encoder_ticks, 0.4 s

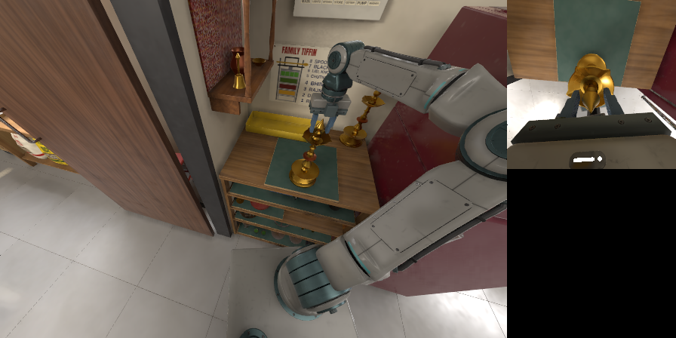R joints 74 40 93 96 -40 87 -150, 497 -111 299, 1 0 -100, -14 -99 0, 44. Torso joints 524. Base. Camera 1 147 671, 65 -2 -76, -4 -100 0
2893,2499,3111,3142,1596,3040,343,44,524,0,0,2048

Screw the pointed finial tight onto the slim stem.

2892,2497,3110,3140,1597,3040,344,10,524,0,0,2048
